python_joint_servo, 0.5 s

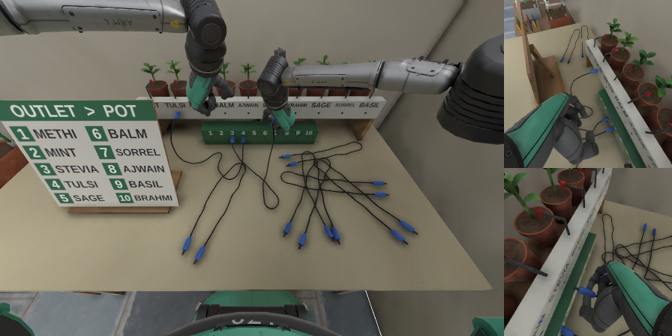R joints 107 19 -109 77 -103 77 -16, 636 -66 126, 43 39 -81, 0 -90 -43, 2, tips 18 34 106, 19 57 108, 6 45 62, -10 43 56, -22 42 50. L joints 121 31 -106 98 -96 85 -13, 571 86 241, 45 -41 -79, -5 -90 44, 14, tips 17 -27 106, 18 -67 107, 6 -43 74, -10 -40 66, -22 -39 59. Torso joints 241. Base. Head 0 43. Camera 137 0 488, 64 0 -77, 0 -100 0
right.servo_j([1.859, 0.334, -1.908, 1.343, -1.794, 1.343, -0.277])
right.gripper.move(0.002)
right.move_thumb(0.018, 0.034, 0.106)
right.move_index(0.019, 0.057, 0.108)
right.move_middle(0.006, 0.045, 0.062)
right.move_ring(-0.010, 0.043, 0.056)
right.move_little(-0.022, 0.042, 0.050)
left.servo_j([2.119, 0.549, -1.855, 1.715, -1.683, 1.489, -0.230])
left.gripper.move(0.014)
left.move_thumb(0.017, -0.027, 0.106)
left.move_index(0.018, -0.067, 0.107)
left.move_middle(0.006, -0.043, 0.074)
left.move_ring(-0.010, -0.040, 0.066)
left.move_little(-0.022, -0.039, 0.059)
torso.move(0.241)
base.move(0.000, 0.000, 0.000)
head.move(0.001, 0.750)

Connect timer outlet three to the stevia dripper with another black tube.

right.servo_j([1.838, 0.292, -1.900, 1.226, -1.784, 1.327, -0.347])
right.gripper.move(0.000)
right.move_thumb(0.018, 0.041, 0.104)
right.move_index(0.020, 0.049, 0.104)
left.move_thumb(0.017, -0.026, 0.106)
left.move_middle(0.006, -0.044, 0.074)
left.move_little(-0.021, -0.039, 0.059)
